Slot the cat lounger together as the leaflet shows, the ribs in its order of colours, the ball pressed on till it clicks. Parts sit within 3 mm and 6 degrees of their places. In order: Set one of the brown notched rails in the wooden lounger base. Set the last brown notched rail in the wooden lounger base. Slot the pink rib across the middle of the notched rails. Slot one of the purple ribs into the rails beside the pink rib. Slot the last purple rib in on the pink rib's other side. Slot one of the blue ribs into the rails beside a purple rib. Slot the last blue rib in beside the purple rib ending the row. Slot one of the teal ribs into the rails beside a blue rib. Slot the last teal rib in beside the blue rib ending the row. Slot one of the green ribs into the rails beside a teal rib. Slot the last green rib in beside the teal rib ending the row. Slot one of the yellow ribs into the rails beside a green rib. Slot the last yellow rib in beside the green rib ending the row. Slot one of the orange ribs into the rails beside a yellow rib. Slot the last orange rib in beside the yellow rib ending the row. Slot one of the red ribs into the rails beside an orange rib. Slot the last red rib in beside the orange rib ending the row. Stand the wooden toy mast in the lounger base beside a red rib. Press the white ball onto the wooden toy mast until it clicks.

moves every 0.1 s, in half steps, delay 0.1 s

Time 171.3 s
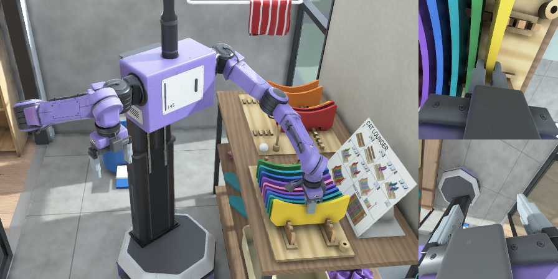C536 R435709499500600500426500433094e368689536 L601783535510599501512500401014e569716613

L499516497
L501522498
L501526498
L500526500
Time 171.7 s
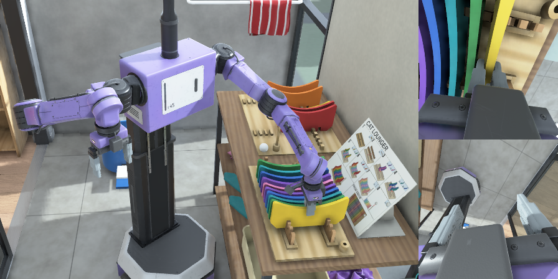C536 R435709500500600500426500433094e368689536 L601786535510599501512500401014e568716612

L500514500
hold
L500504500
hold
hold
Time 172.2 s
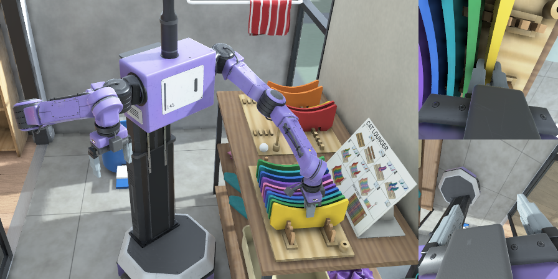C536 R435709500500600500426500433094e368689536 L601787535510599501512500401014e567717611

L500504500500500500510
L500504500500500500505
hold
L502500501
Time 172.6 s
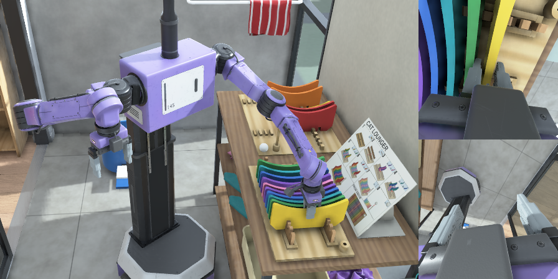C536 R435709500500600500426500433094e368689536 L601788535510599501512500401023e566717611

L502484501
L502456501e514494515
L499422502
L499394504
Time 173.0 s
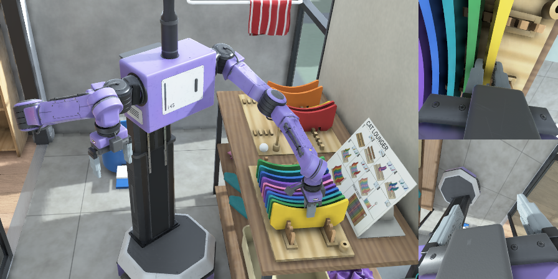C536 R435709500500600500426500433094e368689536 L601785535510599501512500401019e568716612

L504392525
L508410560499502502500e560486575
L512444598501504503500
L516476622501506503500
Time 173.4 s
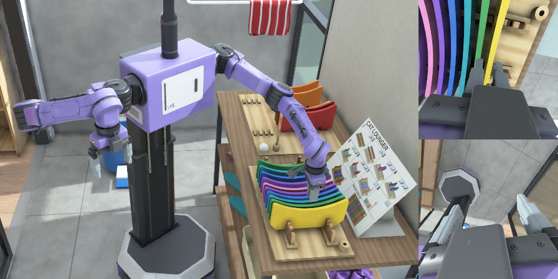C536 R435710499500600500426500433094e368689536 L601767538510599501512499401019e576712620

L516496633501506503500
L515506635502506505500e539508635
L513506634502506505500e527504633
L513508634502506505500e516498633
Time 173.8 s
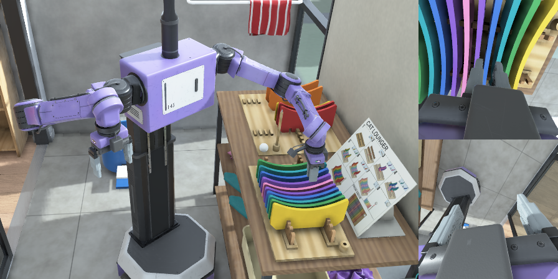C536 R436709500500600500426500433094e368689536 L604764561510600500508499400019e586713644

L513508634e507492628
L515508635502504505500e497486626
L515506635501506504500
L515506635501506504500
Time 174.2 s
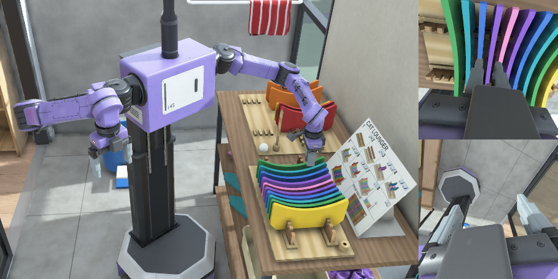C536 R435709500500600500426500433094e368689536 L607765585508600500505500400019e588712668

L513504634501506504500
L513506634
L513506634502506505500
L515506635
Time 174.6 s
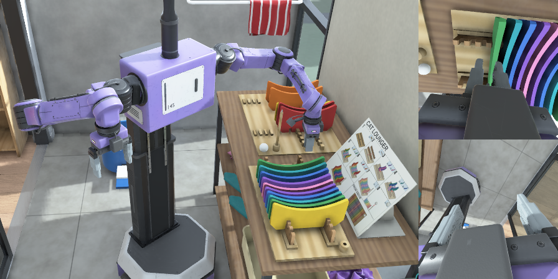C536 R435709500500600500426500433094e368689536 L610766609506600499501499400019e584705690

L516506633501506504500
L516506633501506503500
L514504633501506503500
L512504632501504503500e436436560
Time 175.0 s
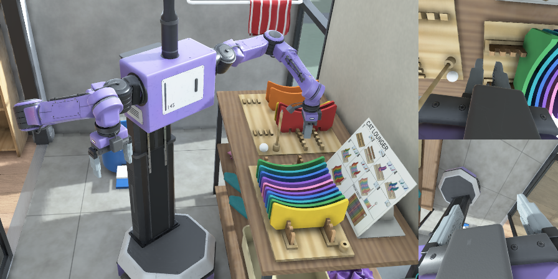C536 R435709500500600500426500433094e368689536 L613767633504600500498500400019e574693707

L514504633501504504500e438440550
L517504631501506504500e441446540
L517504631
L515504631501506503500
